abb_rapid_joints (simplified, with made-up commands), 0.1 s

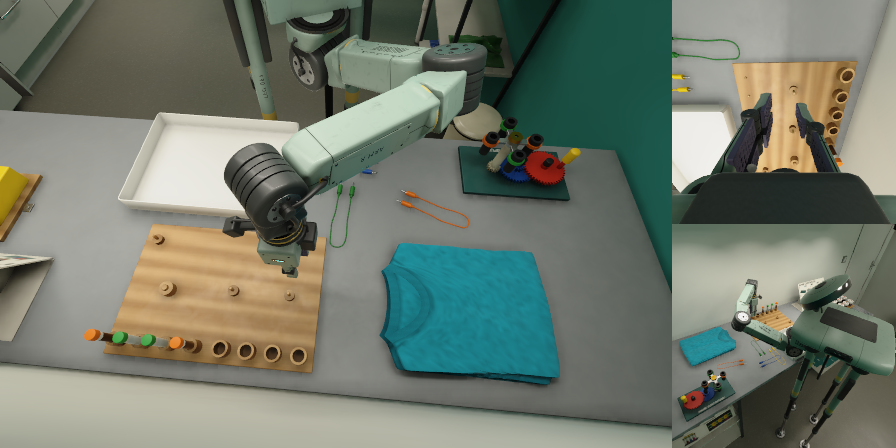R joints -29 112 79 97 66 98 44, 675 -194 194, -1 0 -100, 91 -42 -1, 31. Torso joints 618. Base. Camera 875 -183 720, -42 14 -90, 33 95 0
MoveAbsJ [-29.2,111.9,78.8,96.7,66.3,98.0,43.8], v10, fine, tool0;
g_MoveTo 30.5;
Set_torso [618.1];
Set_base [0.0,0.0,0.0];

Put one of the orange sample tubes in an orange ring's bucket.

MoveAbsJ [-17.9,112.1,82.2,87.5,67.9,97.8,42.5], v500, fine, tool0;
Set_torso [617.2];
Set_base [0.1,0.0,0.0];
